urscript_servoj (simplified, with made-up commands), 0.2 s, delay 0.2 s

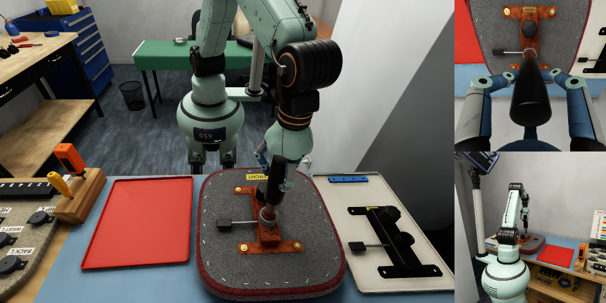R joints -19 30 78 -1 67 -41, 537 188 299, 1 1 -100, 48 88 1, 41, tips 0 -28 146, 24 14 146, -25 15 146. Torso joints 312. Base. Camera 864 54 679, -73 3 -68, 2 100 1
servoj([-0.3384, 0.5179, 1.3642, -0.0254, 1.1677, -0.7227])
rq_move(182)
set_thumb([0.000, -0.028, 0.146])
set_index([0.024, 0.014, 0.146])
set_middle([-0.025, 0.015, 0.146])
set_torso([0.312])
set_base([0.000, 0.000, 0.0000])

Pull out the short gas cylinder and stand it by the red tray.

servoj([-0.3388, 0.4864, 1.2913, -0.0239, 1.2716, -0.7254])
rq_move(208)
set_thumb([0.000, -0.003, 0.133])
set_index([-0.007, -0.004, 0.127])
set_middle([0.008, -0.004, 0.126])
